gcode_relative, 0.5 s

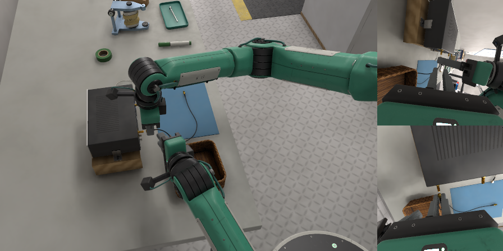R 643 -400 133, 6 1 -100, 6 -100 -1, 7. L 611 -342 155, 31 -86 -40, 2 -41 91, 14. Camera 593 180 907, -6 -60 -80, -99 11 0

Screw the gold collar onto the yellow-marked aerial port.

T1 G91 G1 X0.5 Y0.4 Z-0.2 A0.0 B0.0 C0.0 S0.4
